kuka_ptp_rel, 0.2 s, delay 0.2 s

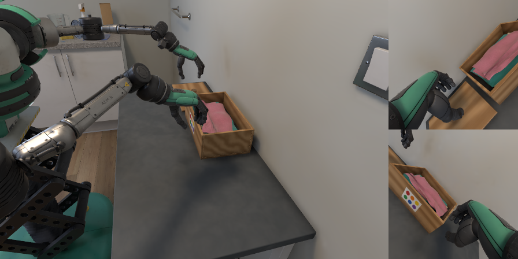R joints 78 60 -69 115 44 -60 46, 587 -180 946, 26 0 -97, 94 24 25, 28, tips 15 26 125, 21 68 125, 4 68 125, -12 69 122, -28 70 110. L joints 94 47 -82 85 65 -53 28, 677 196 941, 13 0 -99, -96 27 -13, 56, tips 15 -11 124, 21 -82 125, 4 -83 125, -13 -83 122, -27 -86 110. Torso joints 211. Base. Camera 452 -741 1312, 21 80 -56, 97 -24 2

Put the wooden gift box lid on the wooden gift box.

R: PTP_REL {A1 -1.53, A2 4.26, A3 0.27, A4 3.08, A5 0.83, A6 1.56, A7 0.21}
R: GRIP(27.3)
L: PTP_REL {A1 -1.21, A2 -1.09, A3 1.29, A4 -7.15, A5 5.00, A6 -0.20, A7 -7.84}
L: GRIP(56.7)
